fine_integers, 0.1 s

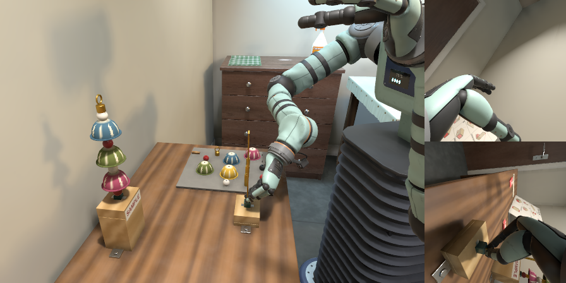R 524 78 58, 63 -20 -75, 33 95 2, 0, tips 11 33 104, 14 43 105, 5 37 55. L 544 315 476, 94 -35 1, -33 -88 -34, 81, tips 13 10 103, 18 -89 104, 3 -90 105. Base. Camera 690 601 483, -13 -88 -45, -99 16 -1
52401,7817,5773,4077,23930,-1313,0,1107,3277,10407,1398,4280,10541,537,3707,5453,54434,31517,47576,20705,-7666,22240,8060,1269,1031,10332,1782,-8901,10427,341,-8950,10525,0,0,0

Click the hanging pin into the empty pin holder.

52457,7726,4639,4075,23991,-1364,16,1382,4384,10010,1605,3094,10075,536,3809,5283,54481,31500,47553,20715,-7681,22235,8060,1267,1024,10334,1784,-8896,10429,341,-8945,10527,11,20,3
